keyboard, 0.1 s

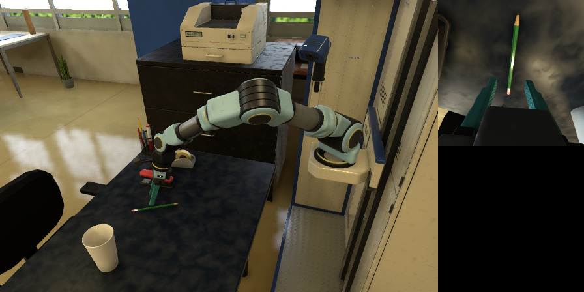R -273 726 821, -34 94 -6, 19 1 -98, 45. Camera 783, -2 53 85, 100 4 0

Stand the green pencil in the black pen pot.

> d2 f1 w1
